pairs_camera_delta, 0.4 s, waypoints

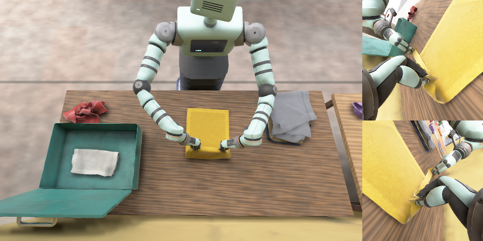R 69 145 1060, 1 53 85, 100 5 -4, 1, tips 11 32 106, 18 46 106, 3 45 107. L 234 154 1054, 1 53 85, 100 4 -4, 0, tips 12 -34 104, 18 -43 105, 4 -44 106. Base. Camera 1135, -1 -33 -94

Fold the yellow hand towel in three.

R: position x=+1 y=-18 z=+24 rotation rx=+4.7 ry=+0.0 rz=-0.1 grip=-1 thumb thumb_x=+7 thumb_y=+38 thumb_z=-22 index index_x=-2 index_y=-24 index_z=-14 middle middle_x=+2 middle_y=-17 middle_z=-9 | L: position x=+2 y=-19 z=+25 rotation rx=+4.5 ry=+0.0 rz=+0.0 thumb thumb_x=+5 thumb_y=-32 thumb_z=-19 index index_x=-2 index_y=+20 index_z=-12 middle middle_x=+0 middle_y=+15 middle_z=-8 | base forward=+0 left=+0 turn_left=+0.0
